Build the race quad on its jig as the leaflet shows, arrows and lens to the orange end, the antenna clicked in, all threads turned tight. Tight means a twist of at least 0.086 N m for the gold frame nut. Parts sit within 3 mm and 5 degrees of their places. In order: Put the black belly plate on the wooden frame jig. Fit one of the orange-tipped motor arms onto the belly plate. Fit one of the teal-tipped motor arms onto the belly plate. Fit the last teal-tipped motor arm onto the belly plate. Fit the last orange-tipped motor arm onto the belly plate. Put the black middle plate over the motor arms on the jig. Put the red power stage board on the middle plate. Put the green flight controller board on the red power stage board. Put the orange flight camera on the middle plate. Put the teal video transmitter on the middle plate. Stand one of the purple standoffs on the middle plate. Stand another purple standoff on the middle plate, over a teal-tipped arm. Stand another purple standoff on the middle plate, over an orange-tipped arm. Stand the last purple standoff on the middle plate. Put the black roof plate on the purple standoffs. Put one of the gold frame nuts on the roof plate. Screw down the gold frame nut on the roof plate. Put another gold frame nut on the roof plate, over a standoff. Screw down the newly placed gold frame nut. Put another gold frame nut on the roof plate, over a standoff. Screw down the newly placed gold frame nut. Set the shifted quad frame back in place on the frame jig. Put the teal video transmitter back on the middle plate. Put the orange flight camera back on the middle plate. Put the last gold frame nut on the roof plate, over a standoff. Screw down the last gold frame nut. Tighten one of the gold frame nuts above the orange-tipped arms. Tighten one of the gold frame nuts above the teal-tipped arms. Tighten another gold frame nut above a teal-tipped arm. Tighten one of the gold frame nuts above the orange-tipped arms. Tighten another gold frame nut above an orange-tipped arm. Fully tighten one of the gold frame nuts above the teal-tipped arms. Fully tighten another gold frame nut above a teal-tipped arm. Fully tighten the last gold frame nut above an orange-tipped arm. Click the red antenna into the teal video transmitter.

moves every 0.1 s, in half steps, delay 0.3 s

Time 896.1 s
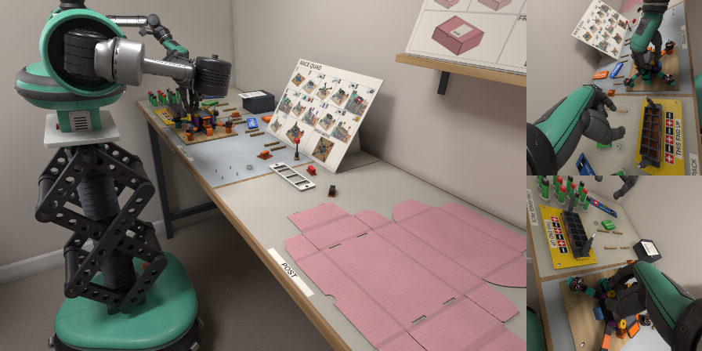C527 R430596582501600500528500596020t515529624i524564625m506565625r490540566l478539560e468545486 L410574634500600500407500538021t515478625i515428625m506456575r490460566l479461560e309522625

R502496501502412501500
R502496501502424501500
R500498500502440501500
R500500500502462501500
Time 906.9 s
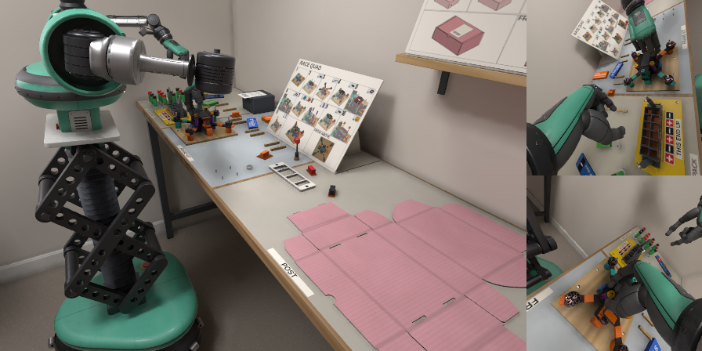C527 R437596568500600500427500568021t515529624i524565625m506565625r490540566l479539560e472540472 L411573634500600500407500538021t515478625i515428625m506456575r490460566l479461560e309522625

Rt500505500i500496500m500496500
hold
Rt500505500i500496500m500496500
Rt500504500i500496500m500496500
Rt500503499i500499500m500499500
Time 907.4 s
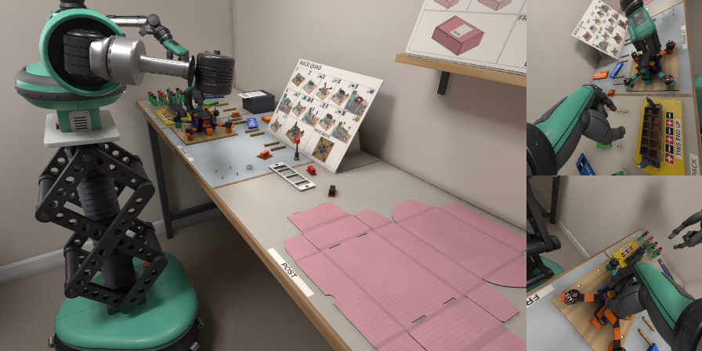C527 R437597568500600500425500566016t515531624i524563625m506563625r490540566l479539560e472541473 L411573634500600500407500538021t515478625i515428625m506456575r490460566l479461560e309522625

Rt501514495i499495498m500495498r500500498l500500498
Rt502525489i498490495m500490494r500500497
R498500499t503527488i498489495m499488494l500500497
Rt503528487i498488495m499487494r500500497
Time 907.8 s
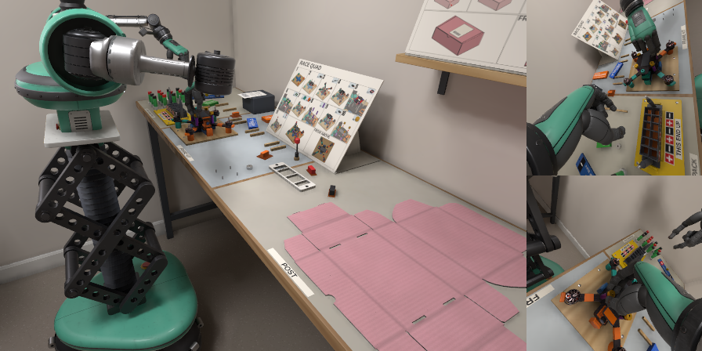C527 R437597568500600500425500566010t516534624i523559625m506560625r490540566l479539560e472541473 L411573634500600500407500538021t515478625i515428625m506456575r490460566l479461560e309522625

R497498501t503529486i498487495m499487494r500500497l501500498
Rt503530486i498486495m500487494r500500497l501501498
Rr500500497l500501498
R497498501500514500500e503488495
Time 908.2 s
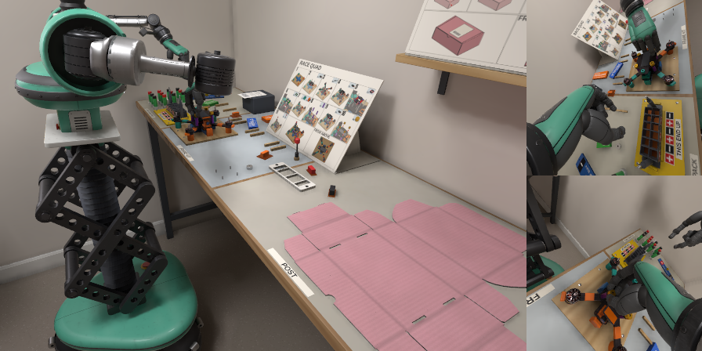C527 R437597568500600500425500566005t516537623i523557624m505557624r490540562l479539556e472541472 L411573634500600500407500538021t515478625i515428625m506456575r490460566l479461560e309522625

R496498500500540500500t502527487i496487495m500489494r500501497l500500498
R496500500500560500500t501524489i497489495m500490495
R496500503500568500500t502521491i497491496m500491496l500501498
R498498504502556501500t504520492i498492497m501491496r499501499
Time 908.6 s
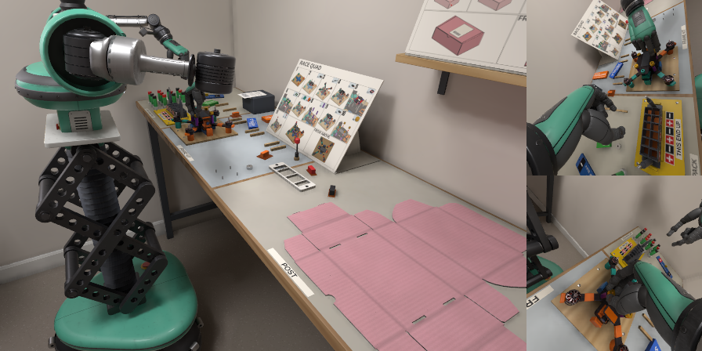C527 R437597568501600500430500572004t516538623i525557624m505557624r491540559l479540554e472540472 L411574634500600500407500538021t515478625i515428625m506456575r490460566l479461560e309522625

R498498504502528501500t506520492i498494497r499501499l500501499
Rt508521492r499501499l500501499
hold
hold
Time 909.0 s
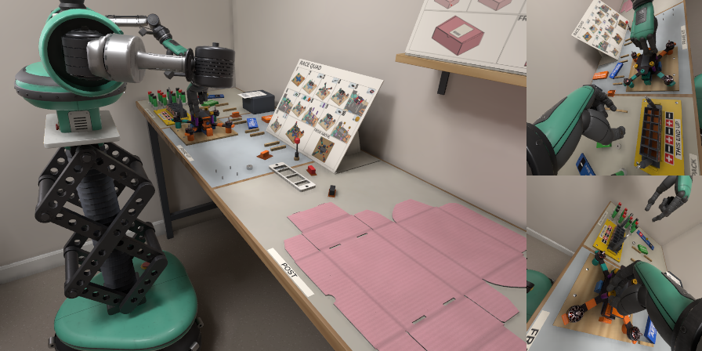C527 R436597568500600500465500594005t511537623i523555624m506559625r490541557l478541552e473536467 L410573634500600500407500538021t515478625i515428625m506456575r490460566l479461560e309522625

Rt504511497i499497499m499495498
Rt499500500i500499500m500499500
Rt500499500i500501500m500501500
Rt500499500i500502500m500502500
Rt501499499i500503500m500503500
Rt501499499i500503500m500503500
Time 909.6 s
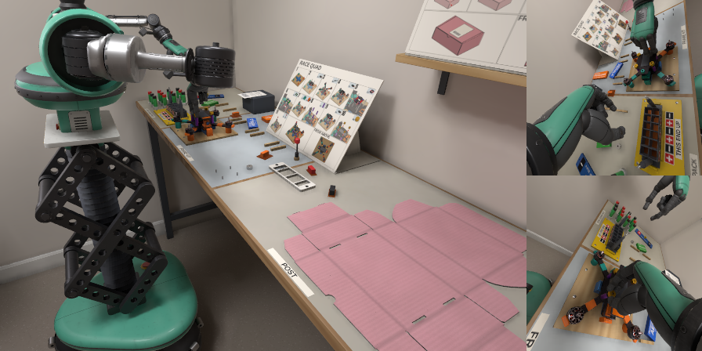C527 R436597568500600500465500594007t510535624i523555624m506559625r490542556l478542551e473536467 L411573634500600500407500538021t515478625i515428625m506456575r490460566l479461560e309522625

Rt501498499i500503500
hold
Rt500498500i500499500r500500501l500499501
R501498498t502498501i500501501m500501500r501498503l500498503
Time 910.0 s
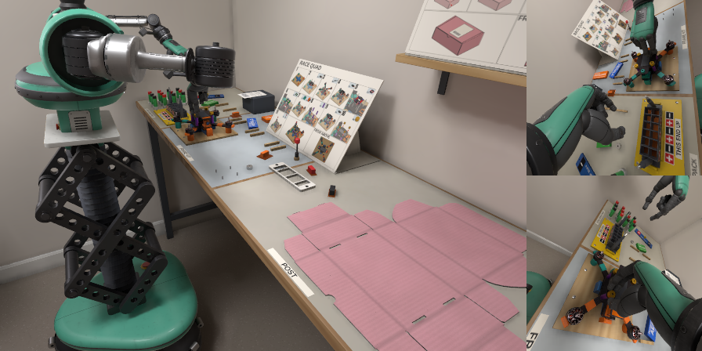C527 R436597569500600500466500594013t510533623i523559624m506562625r490542556l478542551e473536467 L411573634500600500407500538021t515478625i515428625m506456575r490460566l479461560e309522625

R501496498t503498501i500503501r500499506l501498505
Rt503499501l500499504
Ri500503501r500500503l500500503
Rr500500502
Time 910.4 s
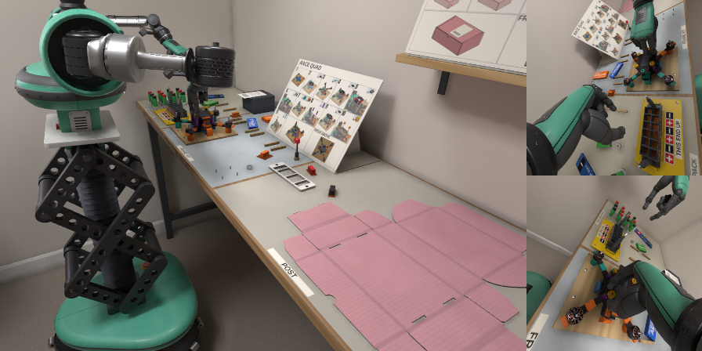C527 R437597568500600500466500594017t512530623i523560624m507564625r490540558l478541553e473536467 L411573634500600500407500538021t515478625i515428625m506456575r490460566l479461560e309522625

Rt501500500r500500502l501500502
Rt501495500i500505500m500505500r500500502
Rr500500502
Rr500500502l500499501
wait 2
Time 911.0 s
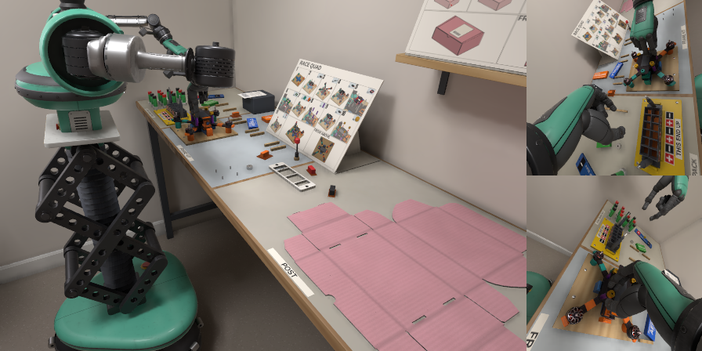C527 R437596568500600500466500594022t515528624i523565625m507565625r490540564l478540558e473535467 L411573634500600500407500538021t515478625i515428625m506456575r490460566l479461560e309522625

hold
R500494500
R498484499
R505468496
R513450489e502470483
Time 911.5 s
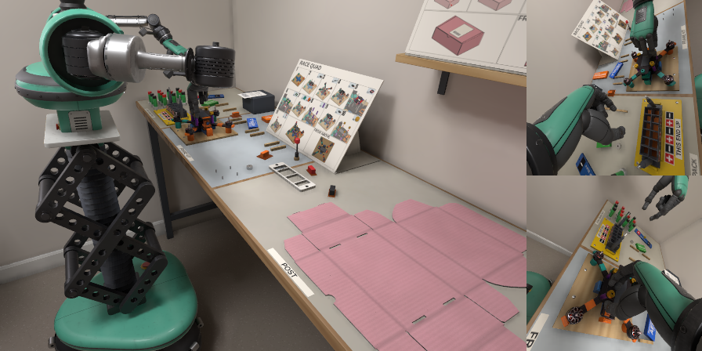C527 R437596568500600500466500594029t515524624i523569625m507569625r490540566l478539559e473535467 L411573634500600500407500538021t515478625i515428625m506456575r490460566l479461560e309522625

R535452469500502500500
R565474441
R588494424500502500500
R597502415500504500500
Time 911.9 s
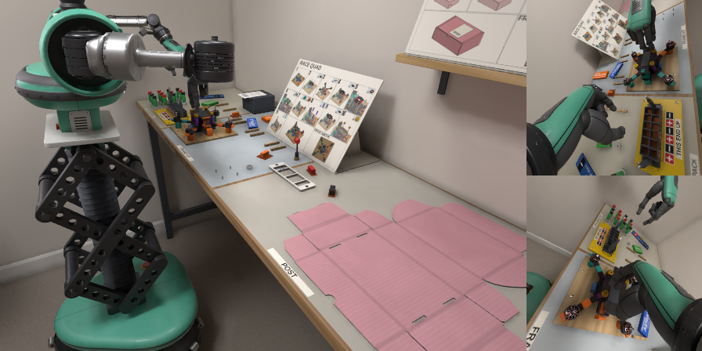C527 R439588567500600500466500594029t515524624i523569625m507569625r490540566l478539559e473532465 L411573634500600500407500538021t515478625i515428625m506456575r490460566l479461560e309522625

R598504414
R598502416497502501500e476498426
R597504415497502501500e474498434
R598504416500504500500e473500440
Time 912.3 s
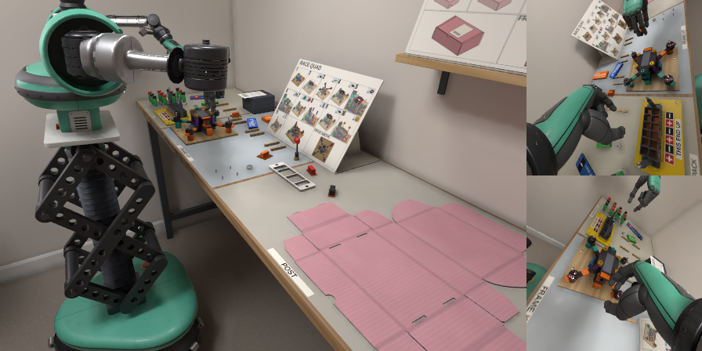C527 R457587550500600501468499595029t515524624i523569625m507569625r490540566l478539559e471532447 L411573634500600500407500538021t515478625i515428625m506456575r490460566l479461560e309522625

R597504415e474500450
R598502416498502499500
R597504415498504499500
R597506415
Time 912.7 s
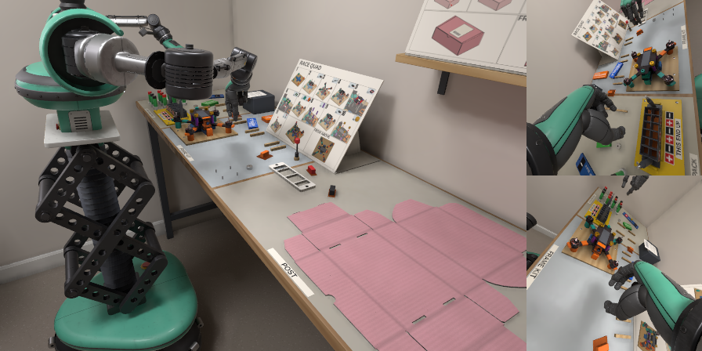C527 R478588533500600501471499596029t515524624i523569625m507569625r490540566l478539559e465532432 L411573634500600500407500538021t515478625i515428625m506456575r490460566l479461560e309522625

R596504417500502500500
R595504419500502500500
R584504427498504499500e504494505
R568502439e505494507
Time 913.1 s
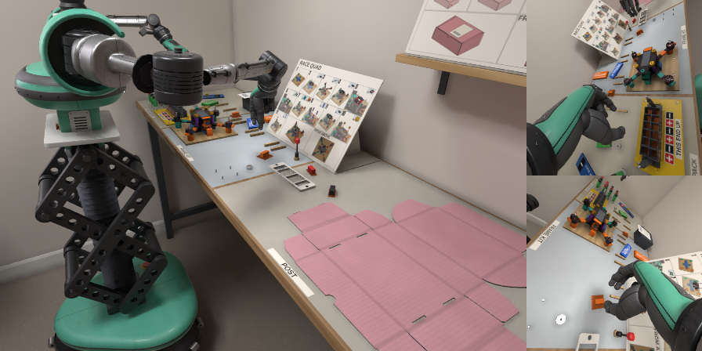C527 R499589514500600500472500596029t515524624i523569625m507569625r490540566l478539559e461533425 L411573634500600500407500538021t515478625i515428625m506456575r490460566l479461560e309522625

R550500456
R532500474
R516500486
hold
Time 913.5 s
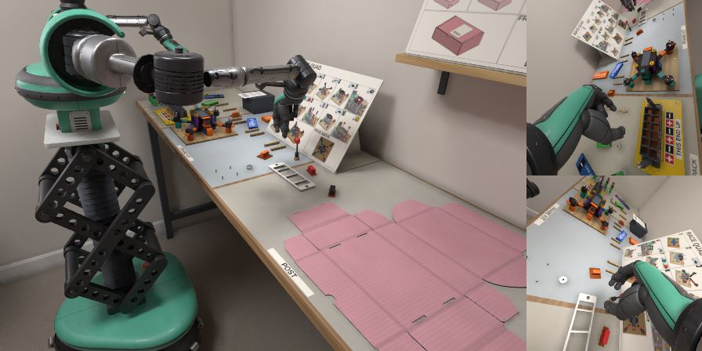C527 R516590500500600500474500597029t515524624i523569625m507569625r490540566l478539559e461532425 L411573634500600500407500538021t515478625i515428625m506456575r490460566l479461560e309522625

R501500498
hold
hold
B503502500
B510507500
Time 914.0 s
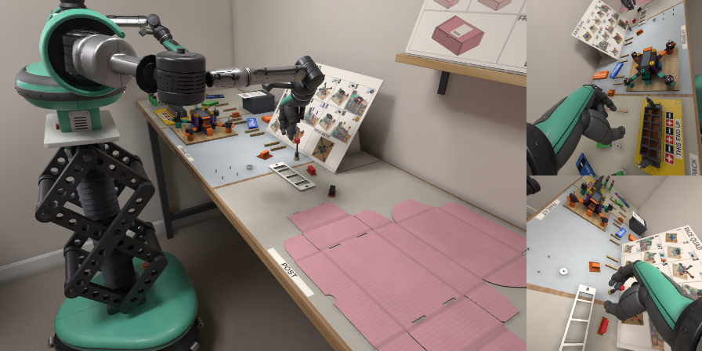C527 R519590497500600500474500597029t515524624i523569625m507569625r490540566l478539559e462533426 L411573634500600500407500538021t515478625i515428625m506456575r490460566l479461560e309522625

B520513501
B527517501
B529518501
B525516501
B516511501
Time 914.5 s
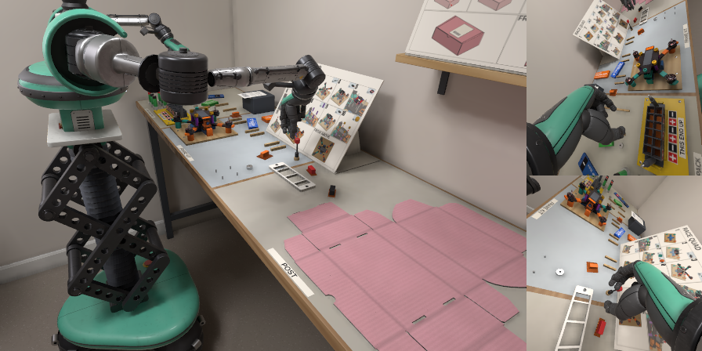C527 R521589500501600500474500597029t515524624i523569625m507569625r490540566l478539559e464533431 L412573637500600501407500538021t515478625i515428625m506456575r490460566l479461560e311522629

hold
hold
hold
hold
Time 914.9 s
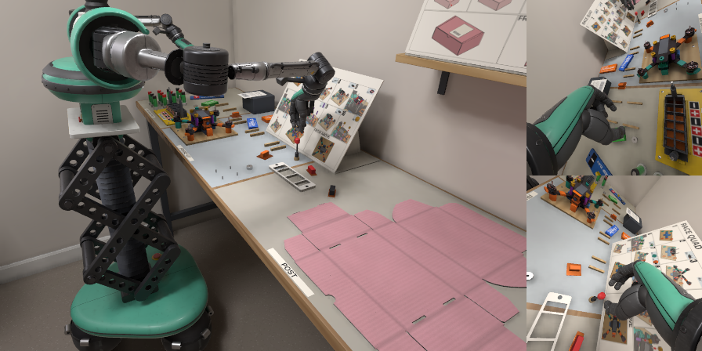C527 R529590514500600499474501596029t515524624i523569625m507569625r490540566l478539559e471533442 L420574651500600500407500538021t515478625i515428625m506456575r490460566l479461560e317522640

R503502506
hold
hold
hold
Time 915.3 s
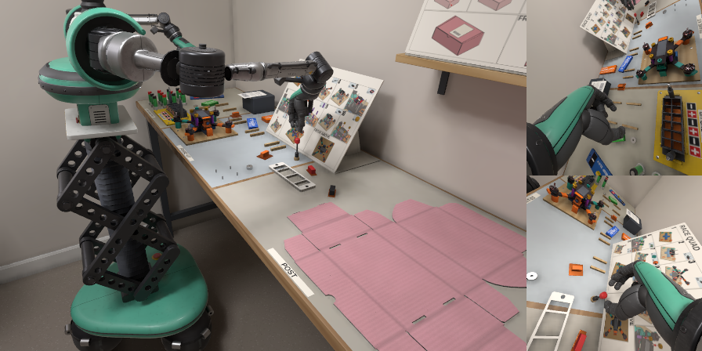C527 R527590512500600500474500597029t515524624i523569625m507569625r490540566l478539559e471533442 L418573648500600501407500538021t515478625i515428625m506456575r490460566l479461560e317522639

hold
hold
R499508502
R499518502
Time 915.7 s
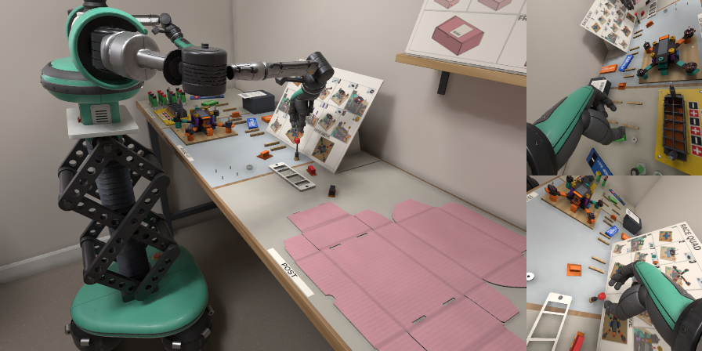C527 R528590513500600499474501597029t515524624i523569625m507569625r490540566l478539559e471533442 L418573650500600500407500538021t515478625i515428625m506456575r490460566l479461560e317522639

R500528500
R498534499
R497534501502502501500
R499530502
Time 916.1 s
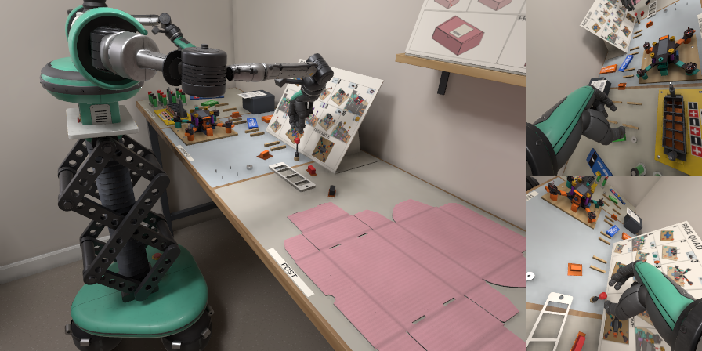C527 R528592513500600499474501597029t515524624i523569625m507569625r490540566l478539559e471533442 L418574649500600500407500538021t515478625i515428625m506456575r490460566l479461560e317522639

R500524500
R500518500
hold
R500502500
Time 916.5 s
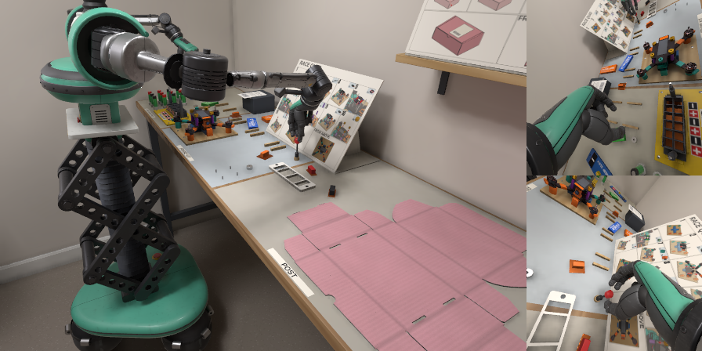C527 R527599513499600500475500597029t515524624i523569625m507569625r490540566l478539559e471536443 L418573649500600500407500538021t515478625i515428625m506456575r490460566l479461560e317522639

hold
hold
Rt500505500i500495500m500496500
hold
Ri500495500m500496500
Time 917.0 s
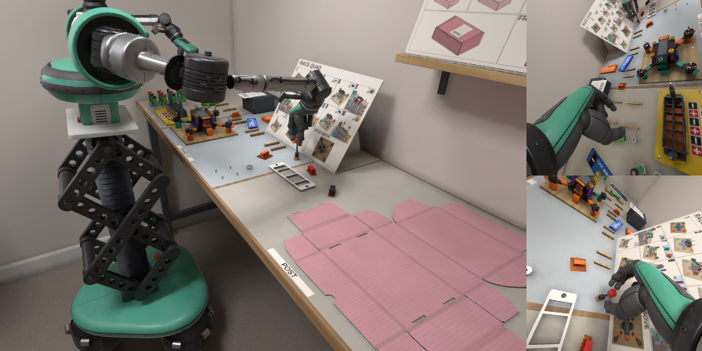C527 R527601513500600500475500597029t515524624i523569625m507569625r490540566l478539559e471537443 L418573649500600500407500538021t515478625i515428625m506456575r490460566l479461560e317522639

Rt500504500i500495500m500496500
Ri500495500m500496500
Rt500503500i500495500m500496500
Rt500504500i500495500m500495500
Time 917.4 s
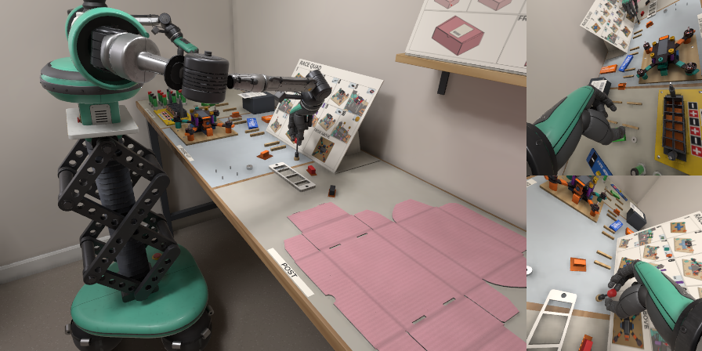C527 R527601513500600500475500597020t515529624i523564625m507565625r490540566l478539559e471537443 L418573649500600500407500538021t515478625i515428625m506456575r490460566l479461560e317522639

Ri500495500m500495500
Rt500499500i500494500m500501500
Rt500504499i500498499m500499499
Rt501509497i499498498m499497498r500500498l501500499
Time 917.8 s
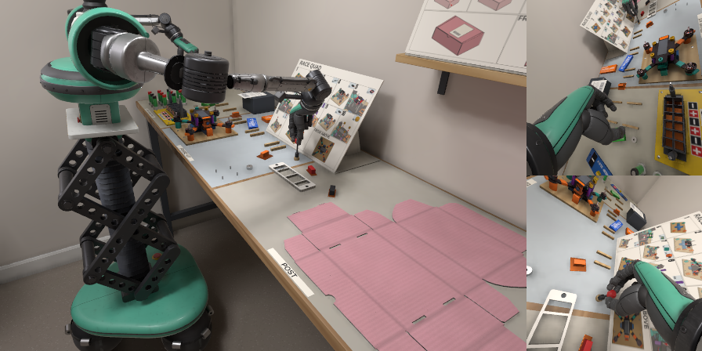C527 R527601513500600500475500597012t515532625i524558626m507560625r490540566l478539559e471537443 L418573649500600500407500538021t515478625i515428625m506456575r490460566l479461560e317522639

Rt501511497i499498498m499496498r500500497l501501497
Rt501508498m500496499r500500497
Ri499496499r500500497l501500497
Rr500500497l500500498
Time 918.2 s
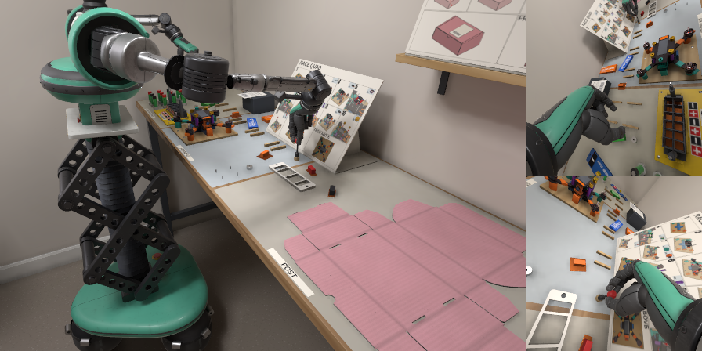C527 R527601513500600500475500597010t515533624i524556625m506560625r490540565l479539559e471537443 L418573649500600500407500538021t515478625i515428625m506456575r490460566l479461560e317522639

Rr500500497l500500498
hold
R500494500r500501497l500501498
R500484500
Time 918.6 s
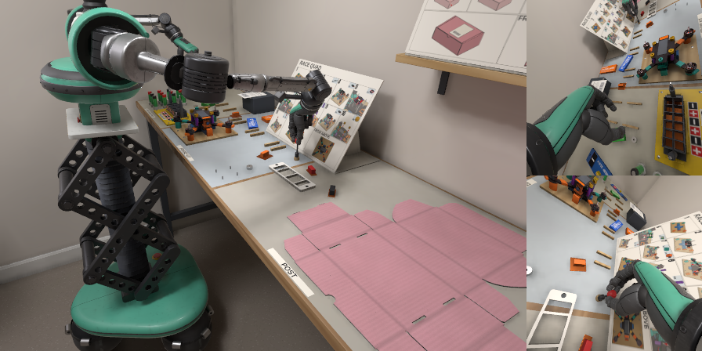C527 R527601513500600500475500597010t515533624i524556625m507560625r490540561l479540555e471537443 L418573649500600500407500538021t515478625i515428625m506456575r490460566l479461560e317522639

R496464503
R488444510r500501499l500501498
R465442527
R436454552498500499500e492480485
R412468571r499501499e493484487
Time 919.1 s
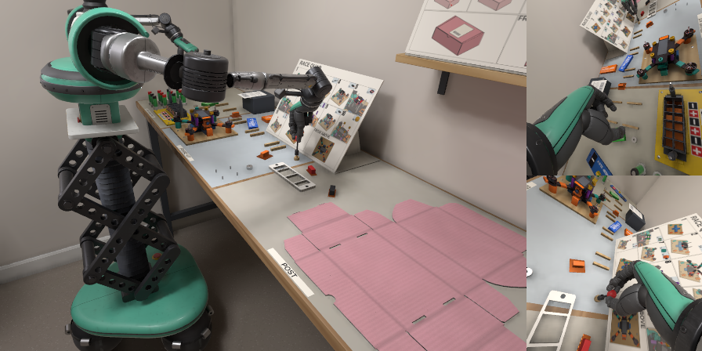C527 R527598513500600500475500597010t515533624i524556625m507560625r490541558l478541553e471536442 L419573649500600500407500538021t515478625i515428625m506456575r490460566l479461560e317522639

R402474582e497488494
R399476582500502500500
R401474583
R401476583
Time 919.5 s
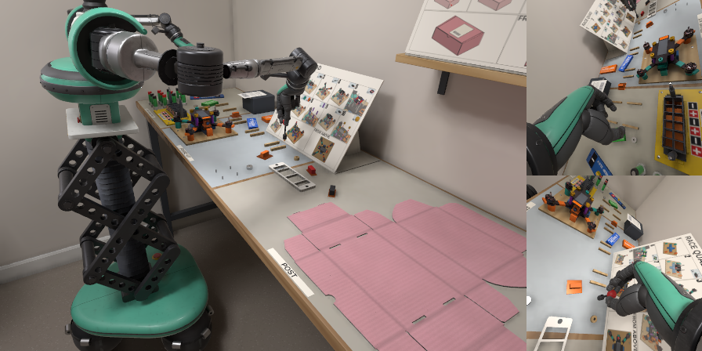C527 R515587523501600499475501597010t515533624i524556625m507560625r490542557l478542551e469532439 L418573649500600500407500538021t515478625i515428625m506456575r490460566l479461560e317522639

R401476583
R399476582500502500500e524486540
R399476582e527482551
R399476582e529484561
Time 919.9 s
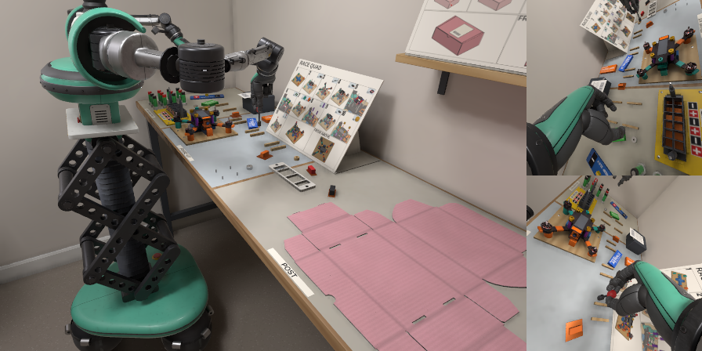C527 R494582541501600499476501597010t515533624i524556625m507560625r490542557l478542551e471531441 L418573649500600500407500538021t515478625i515428625m506456575r490460566l479461560e317522639

R400476581e529484574
R400476581499502502500e527480585
R401476583e524480595
R401476583500502500500t500508498m499495498e517476604
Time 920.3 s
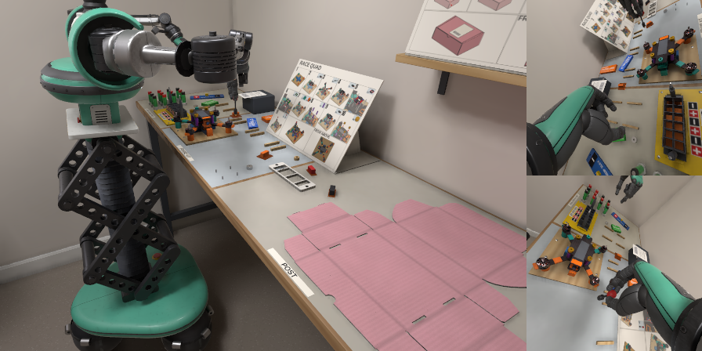C527 R472577558502600499476502597009t515533624i524556625m507560625r490542557l478542551e476528452 L418573649500600500407500538021t515478625i515428625m506456575r490460566l479461560e317522639

R402476582t500509497e508472608
R411480573t500510497i499495498m500494497
R424490562502502501500m500494497r500501499
R445508543
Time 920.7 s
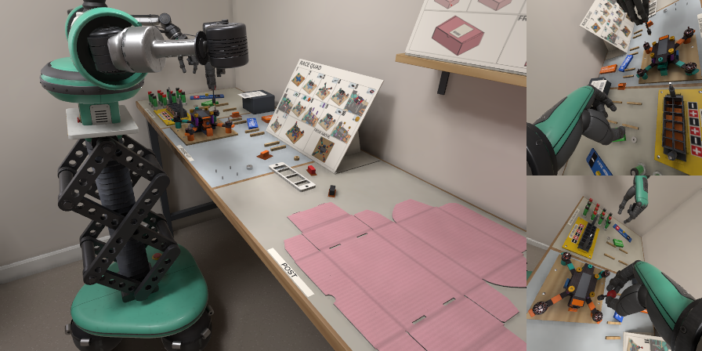C527 R451572576501600498477503597009t515533624i524556625m506559625r490542557l478542551e481523473 L418574649500600500407500538021t515478625i515428625m506456575r490460566l479461560e317522639

R469530524t500510497
R488540510
R497534501
R501522498
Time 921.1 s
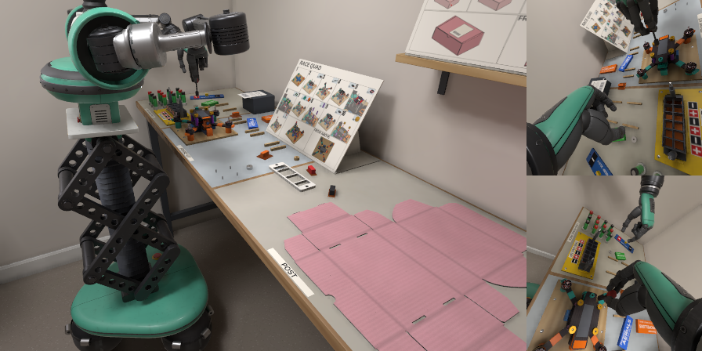C527 R435570589501600498478502598009t515534624i524556625m506559625r490543556l478542551e481520492 L418573650500600500407500538021t515478625i515428625m506456575r490460566l479461560e317522639

R500510500
R500502500
hold
hold
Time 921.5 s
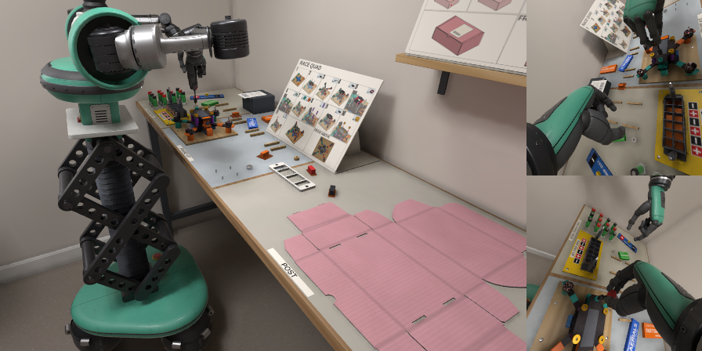C527 R433577591501600498478502598009t515534624i524556625m506559625r490543556l478542551e481523494 L419573649500600500407500538021t515478625i515428625m506456575r490460566l479461560e317522639

R504500502499500497500
R504502505
R503506504
R502510501
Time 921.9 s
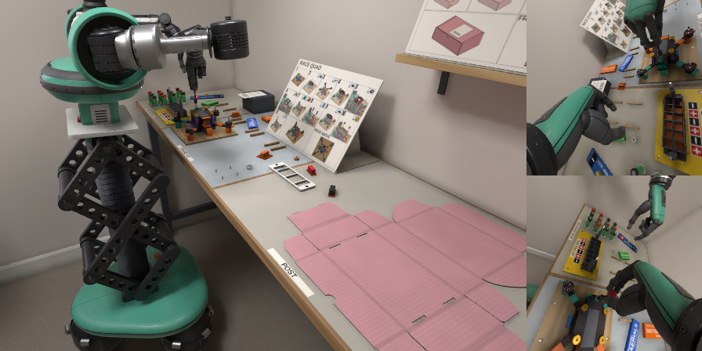C527 R433578591501600498478502598009t515534624i524556625m506559625r490543556l478542551e481523494 L418573649500600500407500538021t515478625i515428625m506456575r490460566l479461560e317522639

hold
hold
hold
R497504501498500499500
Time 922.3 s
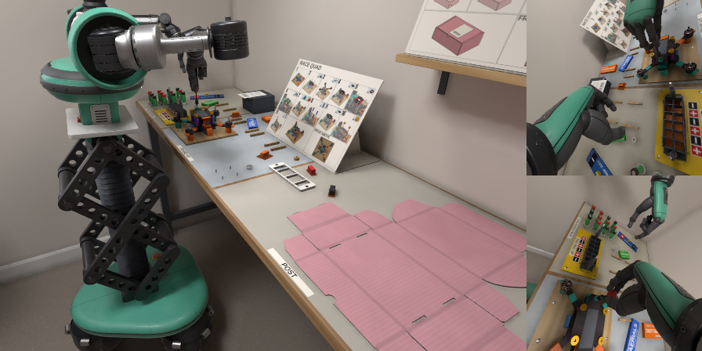C527 R434579591502600498478502598009t515534624i524556625m506559625r490543556l478542551e480524495 L418573649500600500407500538021t515478625i515428625m506456575r490460566l479461560e317522639

R496508500
R497512501
R500510500
R501508498
hold
